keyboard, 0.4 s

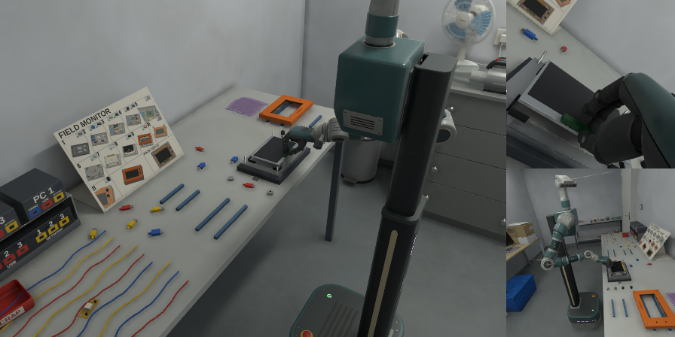R 122 844 1344, -35 91 22, -77 -42 48, 4, tips 15 38 123, 24 57 125, 6 58 125, -10 42 57, -21 40 52. Base. Camera 1715, -1 57 82, 100 2 0

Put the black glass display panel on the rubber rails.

> r2 s1 x4 ring -1 1 0 little 0 1 -1
